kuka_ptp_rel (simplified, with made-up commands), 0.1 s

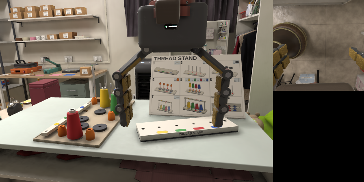R joints 64 12 30 101 0 37 -64, 252 -460 1009, 0 0 -100, 0 -100 0, 132. Torso joints 305. Base. Camera -47 -461 1142, 95 18 -25, 17 -98 -3

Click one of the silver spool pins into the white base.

SET_torso({t1 -8.3})
